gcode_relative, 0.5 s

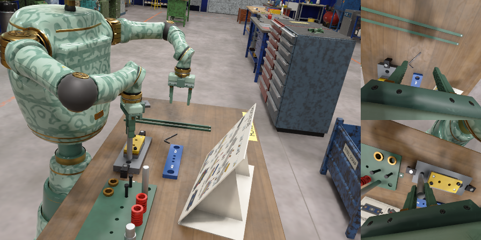R 324 -77 150, -1 -2 -100, -70 72 -1, 19. L 382 270 164, 1 -1 -100, 97 25 0, 66. Base. Camera 786 -957 663, -28 87 -42, 94 34 9

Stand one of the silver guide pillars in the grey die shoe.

T1 G91 G1 X-2.3 Y1.7 Z-4.4 A0.0 B0.0 C0.0 S0.4
